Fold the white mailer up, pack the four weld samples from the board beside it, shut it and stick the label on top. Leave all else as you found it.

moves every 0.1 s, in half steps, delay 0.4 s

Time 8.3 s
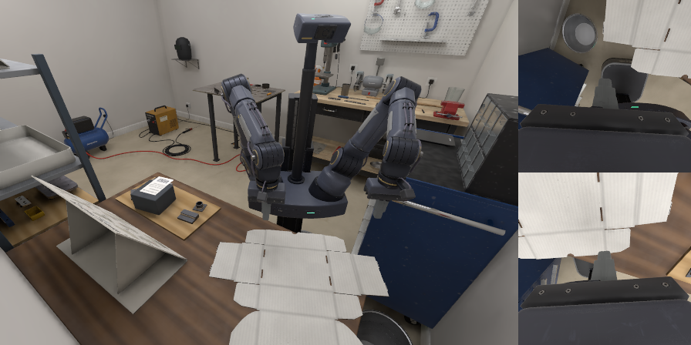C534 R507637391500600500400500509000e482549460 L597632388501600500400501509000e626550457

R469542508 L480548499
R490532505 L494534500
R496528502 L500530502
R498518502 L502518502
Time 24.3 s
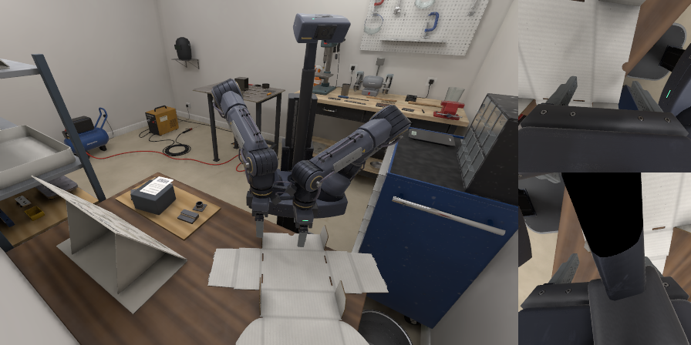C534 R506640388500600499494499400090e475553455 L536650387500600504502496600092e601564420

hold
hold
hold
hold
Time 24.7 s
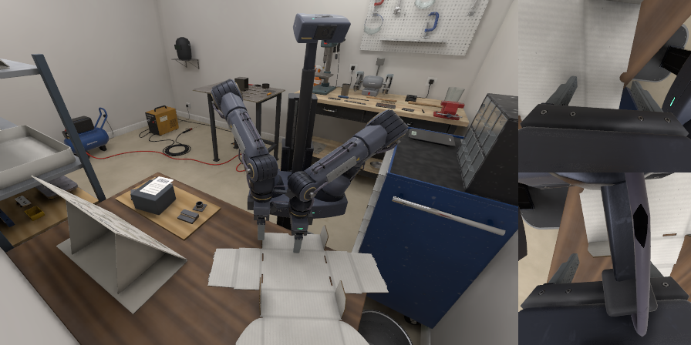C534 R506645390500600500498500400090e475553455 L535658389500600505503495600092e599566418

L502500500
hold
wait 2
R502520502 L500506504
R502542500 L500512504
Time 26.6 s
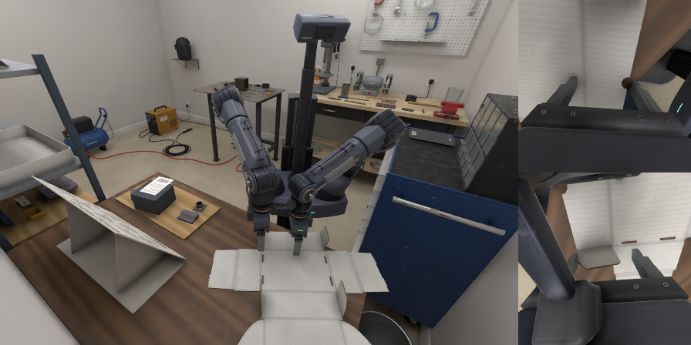C534 R506650384500600501498501400091e476556446 L535661389500600500502500600092e598566418

R499492454496500500490
R499500456 L501516510
R499510456 L502508508510502499460
R498516458 L502498502510502499460
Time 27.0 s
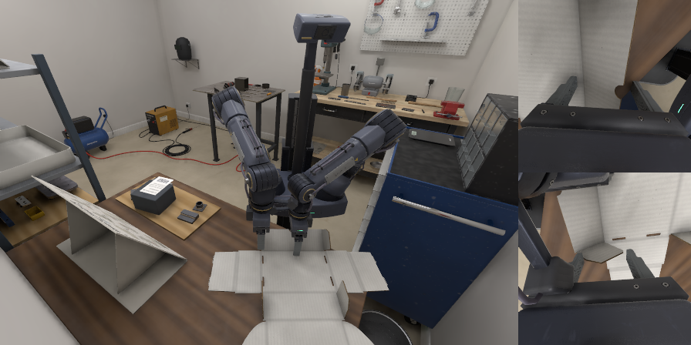C534 R505643376500600502497502400071e478558442 L535661388500600499502501600092e598566418

R498520466 L502490494508500500460
R497522480 L501490478502500500500
R498520494 L500496468496500500460
L498500470496500500460
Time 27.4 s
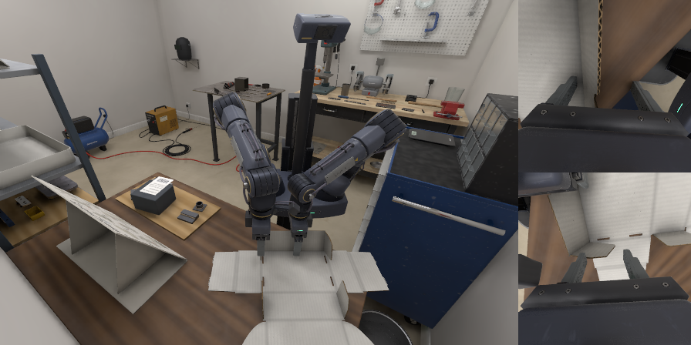C534 R505643367501600501498501400062e479562436 L535661388500600500502500600092e598567417

L499500474496500502460
L499500486496500502461
R500516506 L500502496498500500500
L500508502
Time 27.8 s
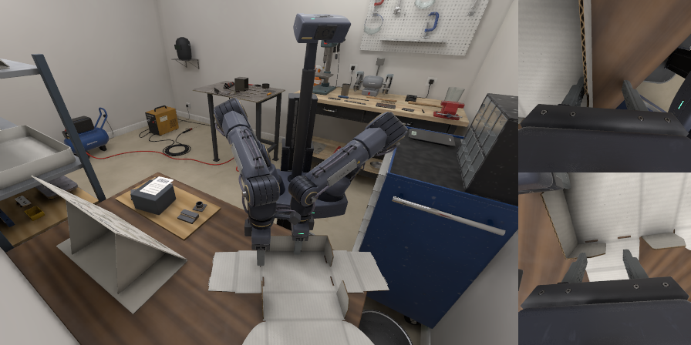C534 R505644363501600501497501400061e480563433 L535660384500600502503498600054e598568416

L500514502
L500520504
L500526504
L500528504
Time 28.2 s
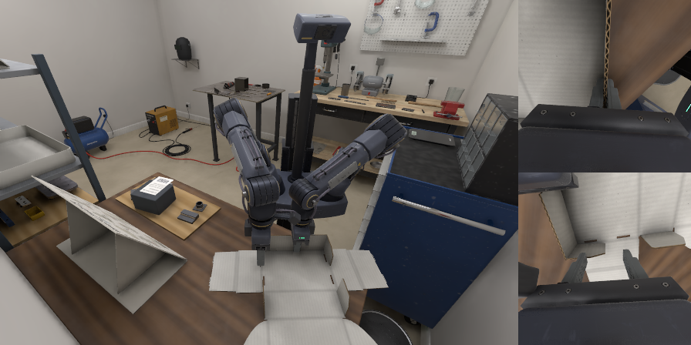C534 R505644363501600501497501400061e480563433 L535660380500600500502500600004e598569415

hold
hold
R500496494498496500529
R501478480498494500500
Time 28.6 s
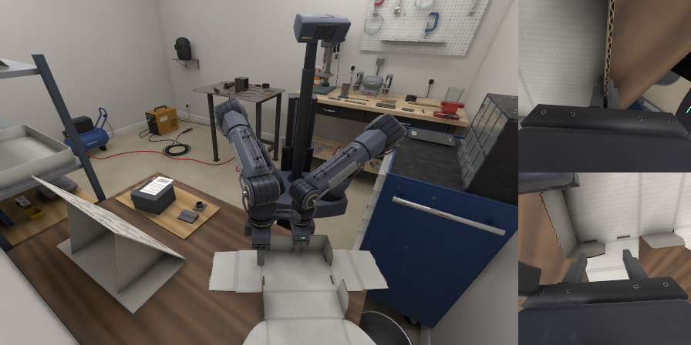C534 R505644363500600501498501400061e480563433 L535660380500600499501501600003e597569415

R502464458498494500500
R504462438498494500500
R503474414
R501490404
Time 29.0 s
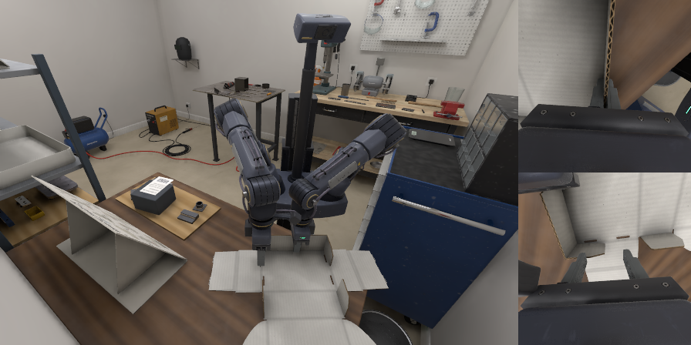C534 R505643361500600501500501400062e480564432 L535660380500600499501501600003e597569415

R501508414
R502520432
R500534460
R499540484
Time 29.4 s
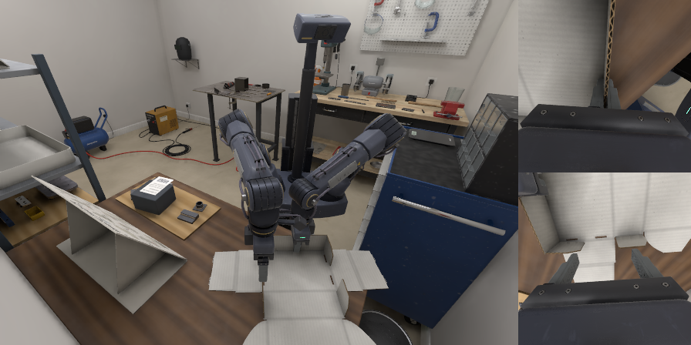C534 R506637345501600500503500400090e486574420 L535660380500600499501501600003e597569415

R498528496
hold
hold
hold
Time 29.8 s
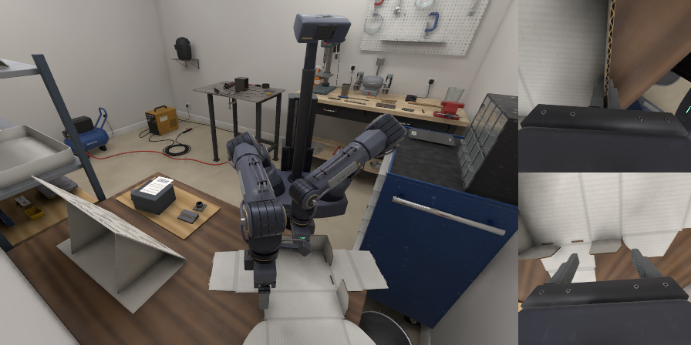C534 R507644335500600500503500400090e491584412 L535660380500600499501501600003e597569415

hold
hold
R498500500
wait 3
R498520502
R498542506
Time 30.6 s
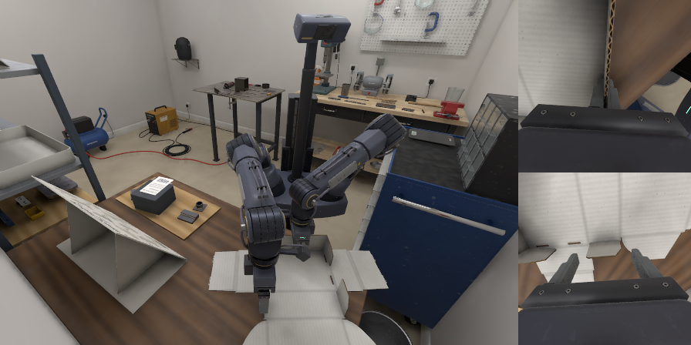C534 R506645335500600500502500400090e491584412 L535660380500600499501501600003e597569415

R497550510
R499542514
R499524518
R499506520
R499490520
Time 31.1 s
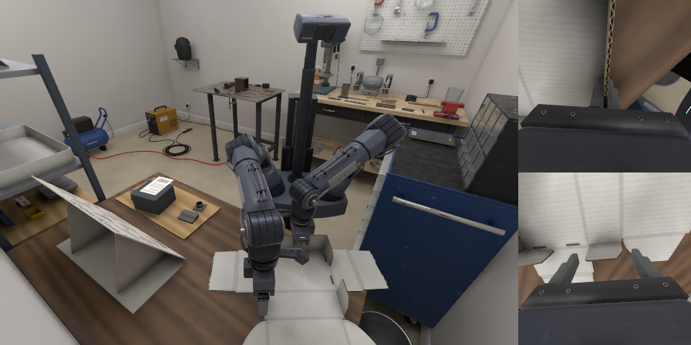C534 R506649335500600500502500400090e490585411 L535660380500600499501501600003e597569415

R499482522
R501474524
R500470528504498500493
R500470532
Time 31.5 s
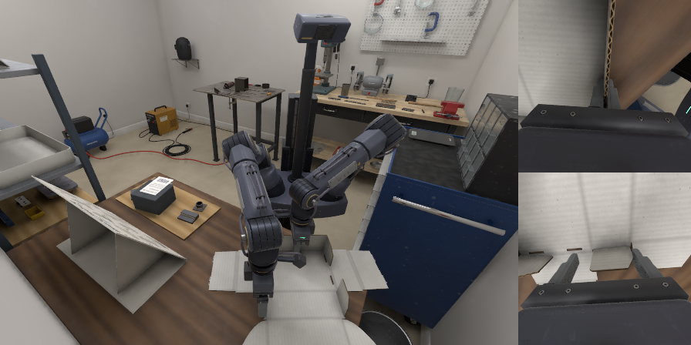C534 R506655338500600499502499400091e487581414 L535660380500600499501501600003e597569415

R500472536504500500486
R500474540
R501480544504500500478
R501488546
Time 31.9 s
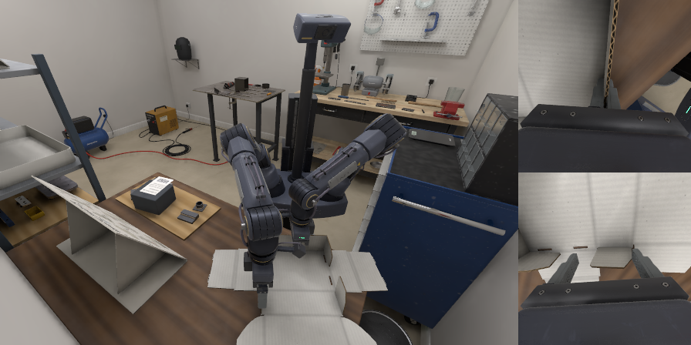C534 R506649342500600499503499400091e486576418 L535660381499600500502500600003e597569415

R499496548506500500491
R499502546
R499510544504500500500
R500516542
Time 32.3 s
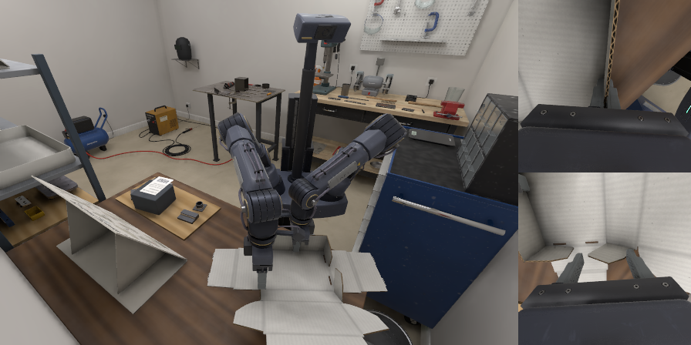C534 R506643349500600498503498400071e483569425 L535660381499600499502501600003e597569415

R498520538
R499520526
R497520514
R498520506
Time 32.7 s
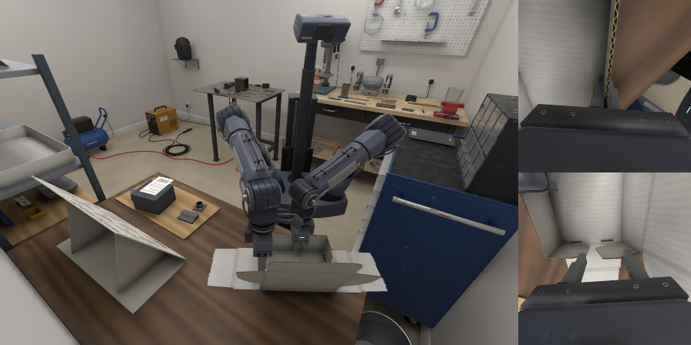C534 R506643358500600498503498400062e481565431 L535660381499600499502501600003e597569415

R498524504
hold
hold
L502516500502500498521
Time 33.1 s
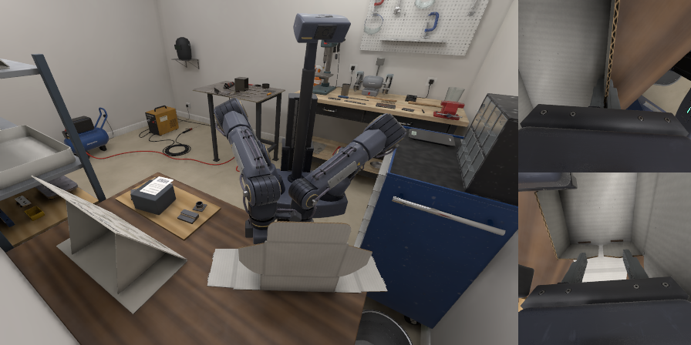C534 R506644361500600498503498400061e480563433 L535660381499600499502501600003e597569415

L502502502
L502478500
L502450500
L500412502e519476523
L504400502498498502485e523474525
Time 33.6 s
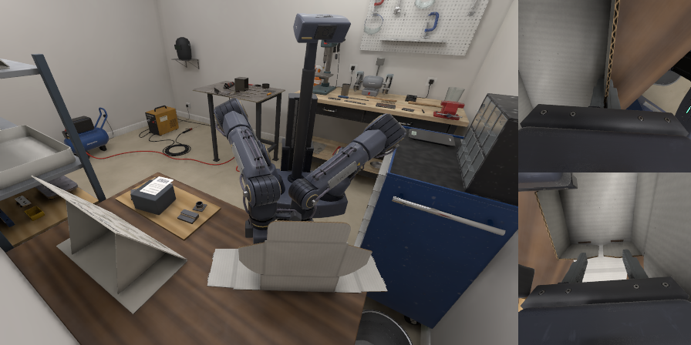C534 R506644361500600498503498400060e480563433 L535660381499600500502500600003e597569415

L516408499500490500500e522476527
L530432494500478500500
L557464485500458500500
L583488479500438500500
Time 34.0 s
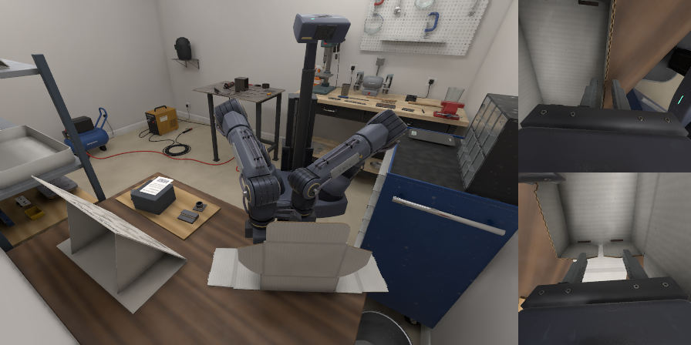C534 R506644361500600498502498400061e480563433 L535645381500600500502500600024e600565419

L598500476500428500500
L600502476500428500500
L598506476500428500500
L600514474500428500500
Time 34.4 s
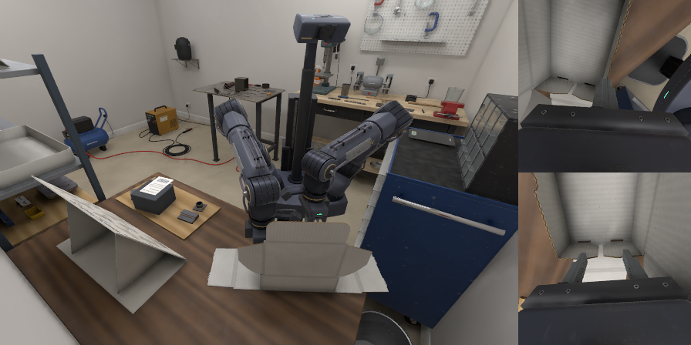C534 R505644361500600498502498400060e480563433 L544636378500600499479501598000e604562424

L600524472500430500500
L602534472500432500500
L598544472500436500500
L594552469500440500500
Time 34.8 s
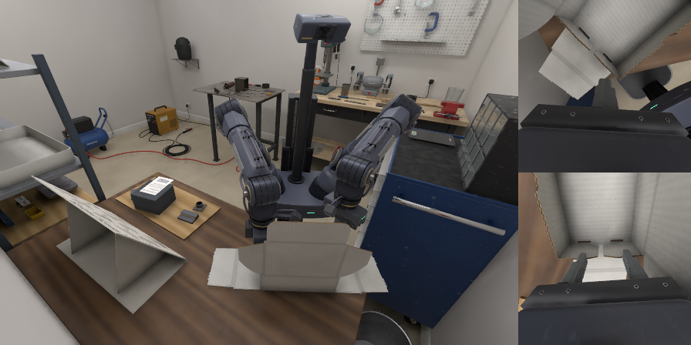C534 R506644361500600498502498400060e480563433 L568638372500600500428500569000e615558431

L588556471500446500500
L582554475500450500500
L555552483500466498500
L525544491500484498500
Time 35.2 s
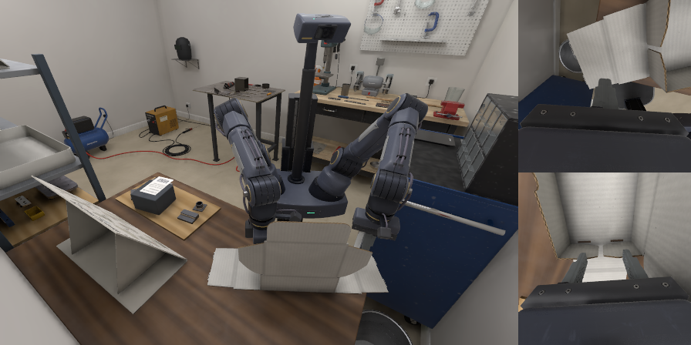C534 R506644361500600498503498400060e480563433 L587645367500600500405500533000e619558432

L506528498
hold
hold
hold
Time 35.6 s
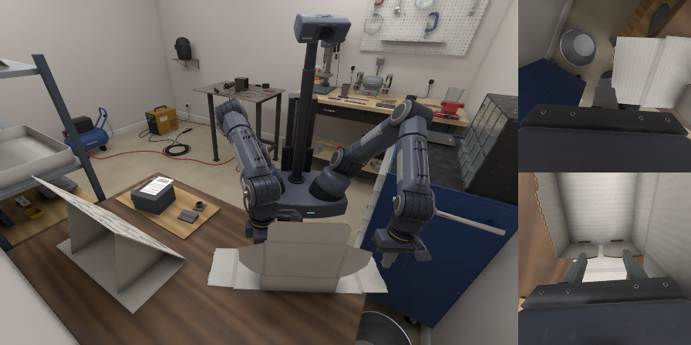C534 R506644361500600498503498400060e480563433 L601656362500600500400500503000e622561429

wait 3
L496498500
hold
L498500502
hold
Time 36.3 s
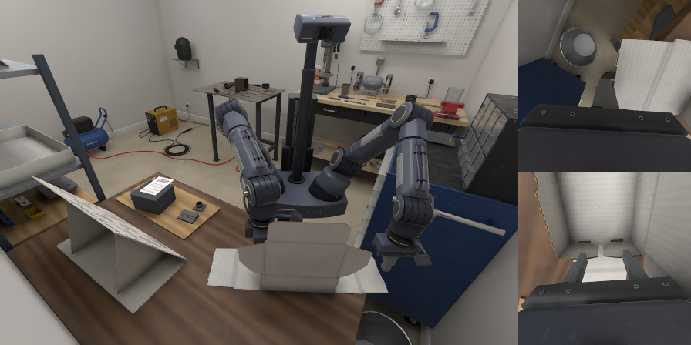C534 R506644361500600498503498400060e480563433 L601659362500600500400500502000e622562427

hold
L498508496
L494518492500502500500
L492520494
L490514499
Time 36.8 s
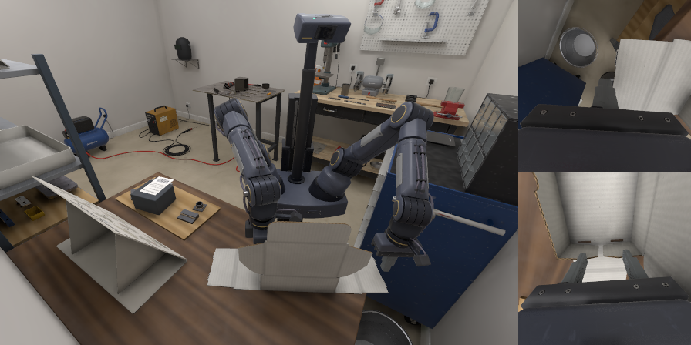C534 R506644361500600498503498400060e480563433 L601659362500600500400500502000e622562427

L488504501
L484498501
L488488501
L486478501
